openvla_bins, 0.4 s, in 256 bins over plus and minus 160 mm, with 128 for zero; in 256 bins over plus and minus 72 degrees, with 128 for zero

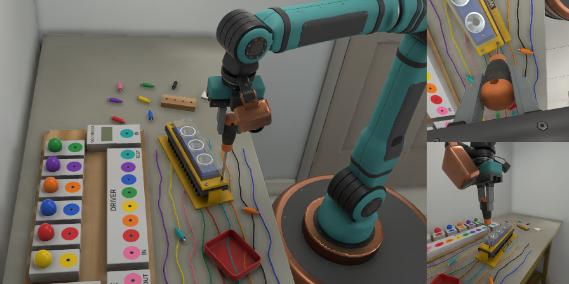R 36 -32 1183, -10 75 65, 98 -4 20, 30. Camera 971, 10 -75 -65

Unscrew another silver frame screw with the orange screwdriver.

130 128 128 136 67 75 49
